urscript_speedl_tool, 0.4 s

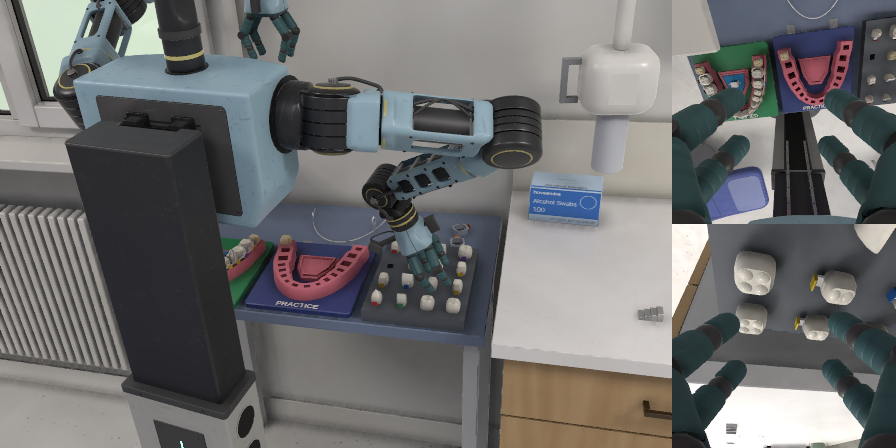R 136 819 1184, 43 90 -3, 7 0 100, 56, tips 18 -36 131, 19 36 131, -19 35 131, -19 -35 131. L -169 432 1470, 0 100 0, 92 0 -40, 50, tips 19 33 131, 19 -33 131, -19 -33 131, -19 33 131. Base. Camera 913, -4 50 86, 100 8 0

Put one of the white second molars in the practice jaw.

speedl(in_tool([-0.054, -0.043, 0.048, 0.14, -0.01, 0.27]), a=5) # right
rq_move(127) # right
set_thumb([0.000, 0.000, 0.000]) # right
set_index([0.000, 0.000, 0.000]) # right
set_middle([0.000, 0.000, 0.000]) # right
set_ring([0.000, 0.000, 0.000]) # right
speedl(in_tool([0.000, 0.000, 0.000, 0.00, 0.00, 0.00]), a=5) # left
rq_move(140) # left
set_thumb([0.000, 0.000, 0.000]) # left
set_index([0.000, 0.000, 0.000]) # left
set_middle([0.000, 0.000, 0.000]) # left
set_ring([0.000, 0.000, 0.000]) # left
set_base([0.000, 0.000, 0.000])
